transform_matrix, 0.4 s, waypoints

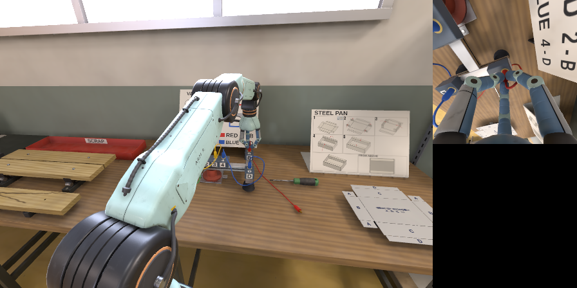R 673 -183 138, 3 -4 -100, 64 -77 5, 6, tips 0 -9 145, 10 4 146, -12 6 146. Base. Camera -146 -159 578, 87 14 -47, 14 -99 -3
matrix: 0.769 0.638 0.026 0.673 0.639 -0.768 -0.040 -0.183 -0.006 0.047 -0.999 0.138; gripper: 0.006; thumb: 0.000 -0.009 0.145; index: 0.010 0.004 0.146; middle: -0.012 0.006 0.146
base: 0.000 0.000 0.000

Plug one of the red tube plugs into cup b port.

matrix: 0.769 0.639 0.023 0.672 0.639 -0.768 -0.038 -0.183 -0.006 0.044 -0.999 0.139; gripper: 0.028; thumb: 0.000 -0.022 0.147; index: 0.018 0.011 0.146; middle: -0.020 0.012 0.146
